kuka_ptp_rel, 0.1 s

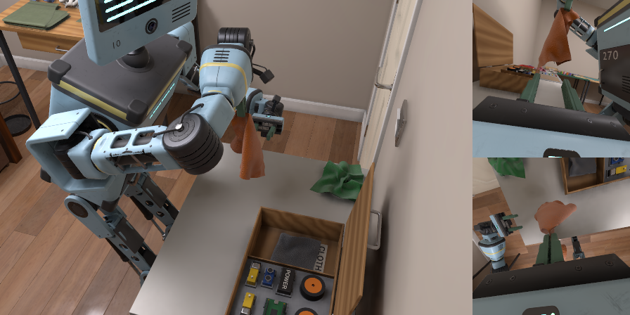R joints 135 10 -78 101 110 -98 95, 373 30 374, 7 4 -100, 0 -100 -4, 2. L joints 23 39 -12 98 144 -76 -95, 388 198 154, 1 -97 26, -100 -1 -1, 44. Torso joints 436. Base. Camera 642 -878 1096, -22 69 -69, 96 29 -2

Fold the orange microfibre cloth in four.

R: GRIP(0.0)
